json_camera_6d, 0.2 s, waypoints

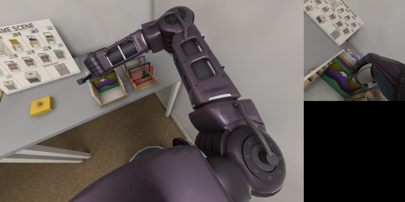R -255 -128 519, -9 34 93, -52 -82 25, 0, tips 12 33 104, 19 46 106, 5 45 106, -9 36 47, -18 35 42. Base. Camera 501, 0 -52 -85
{"arm": {"position": [-0.255, -0.128, 0.519], "rotation": [-0.851, 0.460, -0.253, -0.517, -0.819, 0.249], "gripper": 0.000, "thumb": [0.012, 0.033, 0.104], "index": [0.019, 0.046, 0.106], "middle": [0.005, 0.045, 0.106], "ring": [-0.009, 0.036, 0.047], "little": [-0.018, 0.035, 0.042]}, "base": [0.000, 0.000, 0.000]}

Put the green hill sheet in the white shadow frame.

{"arm": {"position": [-0.255, -0.128, 0.520], "rotation": [-0.851, 0.461, -0.252, -0.517, -0.819, 0.249], "gripper": 0.016, "thumb": [0.012, 0.025, 0.103], "index": [0.020, 0.056, 0.105], "middle": [0.005, 0.055, 0.105], "ring": [-0.009, 0.035, 0.049], "little": [-0.018, 0.034, 0.045]}, "base": [0.000, 0.000, 0.000]}
